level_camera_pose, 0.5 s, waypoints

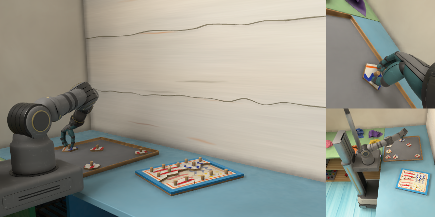R -456 434 1718, 0 100 0, -85 0 53, 27, tips 12 20 104, 18 59 105, 3 59 105. Base. Camera 1228, -1 16 99, 100 3 0
R386608679500600500415500553027t500500500i500500500m500500500 B500500500

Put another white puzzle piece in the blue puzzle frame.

R386609679500600500415500553010t501511501i500493501m500492501
